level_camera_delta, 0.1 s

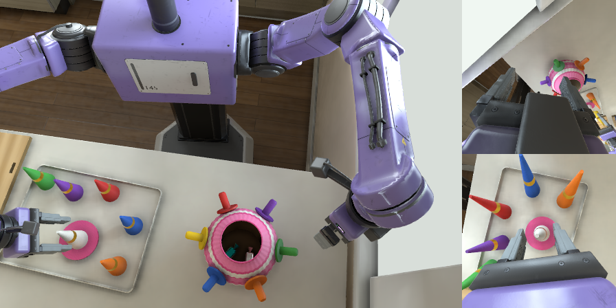R -401 824 136, 49 87 11, 21 0 -98, 56. L 195 634 124, 0 100 0, -80 0 -60, 94. Base. Camera 927, -1 93 38, 100 1 0

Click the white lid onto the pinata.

R500534500500500500500 L500500500 B500500500
